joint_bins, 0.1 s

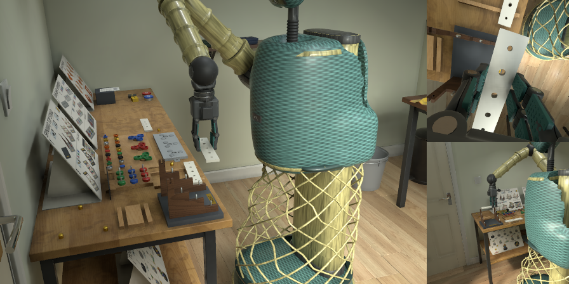R joints 136 5 64 115 -51 -58 10, 500 180 209, 1 0 -100, -97 23 -1, 39. Torso joints 541. Base. Camera 1031 1366 711, -40 -84 -36, -90 44 -3

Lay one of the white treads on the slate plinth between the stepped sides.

125 125 124 131 123 134 130 67 127 128 128 128
